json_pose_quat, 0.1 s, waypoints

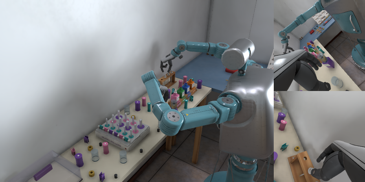R 700 -190 960, 0 0 -100, 89 46 0, 13, tips 15 27 125, 15 67 126, 6 43 74. L 458 250 998, 0 0 -100, 0 100 0, 52, tips 15 -14 125, 21 -81 126, 4 -80 126. Base. Camera -172 1290 1784, 53 -68 -50, -80 -60 -2
{"right": {"position": [0.700, -0.190, 0.960], "rotation": [0.002, -0.521, -0.854, -0.001], "gripper": 0.013, "thumb": [0.015, 0.027, 0.125], "index": [0.015, 0.067, 0.126], "middle": [0.006, 0.043, 0.074]}, "left": {"position": [0.458, 0.250, 0.998], "rotation": [0.001, 0.002, -1.000, 0.001], "gripper": 0.052, "thumb": [0.015, -0.014, 0.125], "index": [0.021, -0.081, 0.126], "middle": [0.004, -0.080, 0.126]}, "base": [0.000, 0.000, 0.000]}

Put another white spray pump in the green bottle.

{"right": {"position": [0.708, -0.197, 0.960], "rotation": [-0.001, -0.522, -0.853, -0.001], "middle": [0.007, 0.044, 0.072]}, "left": {"thumb": [0.015, -0.013, 0.125]}, "base": [0.000, 0.001, 0.000]}
